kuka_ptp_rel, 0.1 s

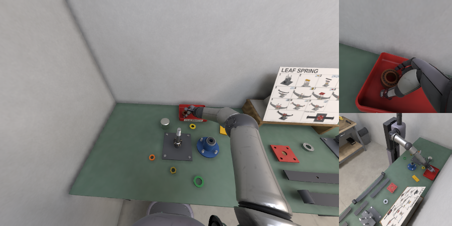R joints 95 12 26 55 72 -2 -66, 690 -75 17, 13 51 -85, 97 -25 0, 43, tips 13 1 105, 12 77 106, 5 36 62, -8 34 55. Torso joints 835. Base. Head 4 49. Camera 130 4 646, 66 5 -75, 7 -100 0

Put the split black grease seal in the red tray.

PTP_REL {A1 2.56, A2 0.22, A3 -0.80, A4 2.40, A5 0.20, A6 0.26, A7 0.65}
GRIP(43.0)
